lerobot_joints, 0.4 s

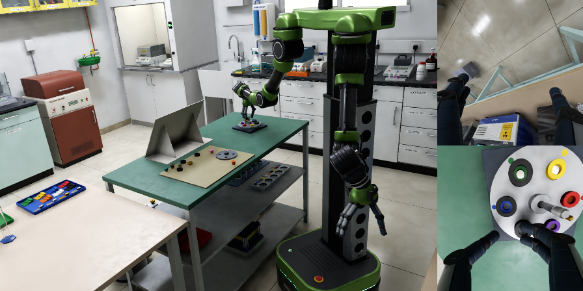R joints 89 31 65 -40 -82 -107, 23 -816 59, -3 -3 -100, 94 34 -4, 33, tips 0 -26 145, 12 23 144, -12 23 145. L joints 48 14 103 -37 -113 -69, 372 638 123, 25 27 -93, -95 23 -19, 126, tips 0 75 145, 12 -74 147, -12 -74 147. Torso joints 658. Base. Camera 1111 1389 848, -33 -87 -37, -92 39 -9
{"right_j1.pos": 88.6, "right_j2.pos": 31.0, "right_j3.pos": 64.8, "right_j4.pos": -39.7, "right_j5.pos": -81.8, "right_j6.pos": -107.3, "right_grip.pos": 26, "right_thumb_x.pos": 0.0, "right_thumb_y.pos": -26.3, "right_thumb_z.pos": 145.0, "right_index_x.pos": 11.5, "right_index_y.pos": 23.5, "right_index_z.pos": 144.4, "right_middle_x.pos": -11.5, "right_middle_y.pos": 23.2, "right_middle_z.pos": 144.8, "left_j1.pos": 47.9, "left_j2.pos": 14.0, "left_j3.pos": 103.0, "left_j4.pos": -37.0, "left_j5.pos": -112.9, "left_j6.pos": -69.2, "left_grip.pos": 100, "left_thumb_x.pos": 0.0, "left_thumb_y.pos": 75.2, "left_thumb_z.pos": 145.4, "left_index_x.pos": 11.5, "left_index_y.pos": -74.1, "left_index_z.pos": 146.5, "left_middle_x.pos": -11.5, "left_middle_y.pos": -74.1, "left_middle_z.pos": 146.5, "t1.pos": 657.6, "forward.pos": 0.0, "left.pos": 0.0, "turn_left.pos": 0.0}

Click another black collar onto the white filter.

{"right_j1.pos": 88.1, "right_j2.pos": 30.5, "right_j3.pos": 65.5, "right_j4.pos": -40.9, "right_j5.pos": -82.3, "right_j6.pos": -107.0, "right_grip.pos": 31, "right_thumb_x.pos": 0.0, "right_thumb_y.pos": -26.0, "right_thumb_z.pos": 145.0, "right_index_x.pos": 11.5, "right_index_y.pos": 29.8, "right_index_z.pos": 150.1, "right_middle_x.pos": -11.5, "right_middle_y.pos": 29.4, "right_middle_z.pos": 149.0, "left_j1.pos": 47.8, "left_j2.pos": 14.1, "left_j3.pos": 103.5, "left_j4.pos": -37.2, "left_j5.pos": -113.2, "left_j6.pos": -69.4, "left_grip.pos": 100, "left_thumb_x.pos": 0.0, "left_thumb_y.pos": 75.2, "left_thumb_z.pos": 145.4, "left_index_x.pos": 11.5, "left_index_y.pos": -74.1, "left_index_z.pos": 146.5, "left_middle_x.pos": -11.5, "left_middle_y.pos": -74.1, "left_middle_z.pos": 146.5, "t1.pos": 656.2, "forward.pos": -0.1, "left.pos": -0.3, "turn_left.pos": 0.0}
